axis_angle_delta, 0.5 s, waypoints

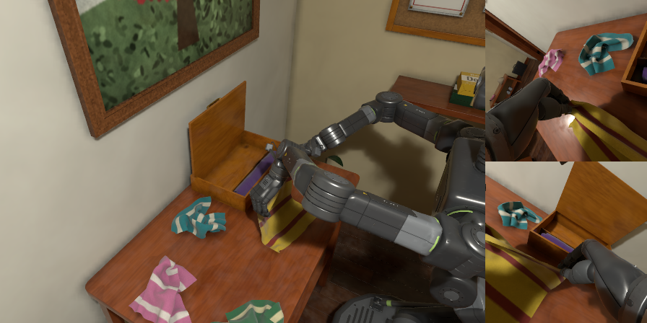R 561 -74 131, 11 17 -98, 99 -1 11, 0, tips 15 43 124, 24 50 126, 3 48 126, -12 47 121, -28 49 109. L 563 138 130, -12 -2 -99, -57 -82 8, 0, tips 15 -46 125, 20 -57 127, 3 -48 126, -12 -47 122, -28 -49 109. Camera 237 894 982, 37 -69 -62, -88 -47 0

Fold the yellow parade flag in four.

right position: -3.2 1.0 -1.4; rotation: -0.42 -0.52 -0.74 5.8; thumb: 0.2 2.2 -1.0; index: -0.4 -1.4 -0.6; middle: 0.2 -0.7 -0.4; ring: 0.0 0.0 0.0; little: 0.0 0.0 0.0
left position: -1.0 0.9 -1.8; rotation: -0.22 0.53 -0.82 0.6; thumb: 0.2 -2.4 -1.0; index: 0.0 1.8 -0.7; middle: 0.1 0.7 -0.4; ring: 0.0 -0.1 0.0; little: 0.0 0.0 0.0
